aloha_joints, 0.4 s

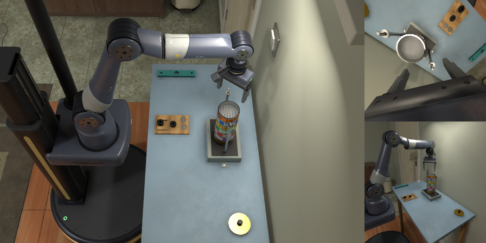R joints -5 31 61 0 88 -49, 558 41 263, 0 -1 -100, -80 59 -1, 90. Torso joints 428. Base. Camera 390 -737 1284, 0 54 -84, 100 1 1
[-0.083, 0.545, 1.065, -0.005, 1.527, -0.852, 0.82, 0.428, 0.000, 0.000, 0.000]

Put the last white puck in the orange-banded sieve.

[-0.245, 0.651, 1.046, -0.004, 1.440, -0.689, 0.82, 0.428, 0.000, 0.000, 0.000]
